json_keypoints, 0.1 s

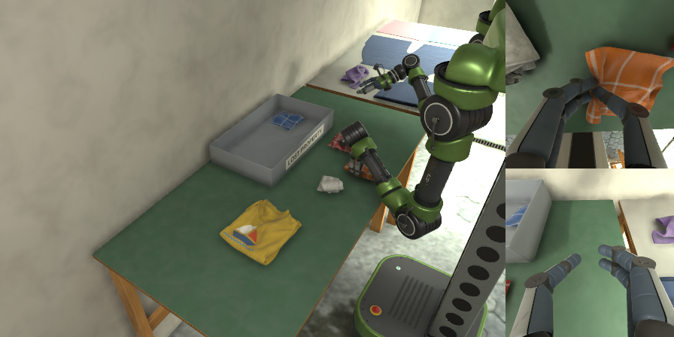R 575 -462 131, 82 -1 -57, 4 -100 8, 25, tips 0 -21 146, 12 21 146, -12 21 147. L 378 -10 31, 1 -6 -100, -5 -100 6, 0, tips 0 12 144, 12 -1 145, -12 -1 146. Base. Camera -27 1161 1004, 48 -61 -62, -81 -59 -4
{"right": {"points": [476.8, -460.5, 199.7, 574.3, -439.1, 129.5, 576.2, -483.9, 132.9], "thumb": [0.0, -21.5, 145.7], "index": [11.5, 20.5, 146.3], "middle": [-11.5, 20.6, 146.9]}, "left": {"points": [376.3, -3.1, 150.4, 377.3, -20.1, 31.2, 378.2, -0.2, 30.0], "thumb": [0.0, 11.9, 143.8], "index": [11.5, -0.6, 145.5], "middle": [-11.5, -0.7, 146.0]}, "base": [0.0, 0.0, 0.000]}

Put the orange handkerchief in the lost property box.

{"right": {"points": [476.7, -460.6, 199.7, 574.2, -439.1, 129.3, 576.1, -484.2, 132.8], "thumb": [0.0, -22.0, 145.0], "index": [11.5, 20.3, 146.3], "middle": [-11.5, 21.1, 146.4]}, "left": {"points": [384.5, -2.8, 174.1, 387.5, -28.1, 56.4, 388.5, -7.9, 53.8], "thumb": [0.0, -0.3, 138.8], "index": [11.5, 8.8, 140.5], "middle": [-11.5, 9.8, 140.8]}, "base": [0.0, 0.1, 0.000]}
